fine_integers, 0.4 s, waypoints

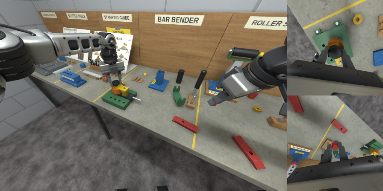R 336 -258 183, 33 9 -94, -26 97 0, 21. L 581 128 104, -1 0 -100, 42 -91 -1, 41. Base. Head -3 42. Camera 124 -5 412, 74 -4 -67, -5 -100 0
33619,-25816,18324,-3688,27717,676,2084,58069,12821,10437,-30622,-6786,125,4089,0,0,0,-534,7335

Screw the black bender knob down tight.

33566,-25805,18380,-3599,27698,670,0,57941,12834,10491,-30590,7192,85,3096,-13,3,0,-644,7298
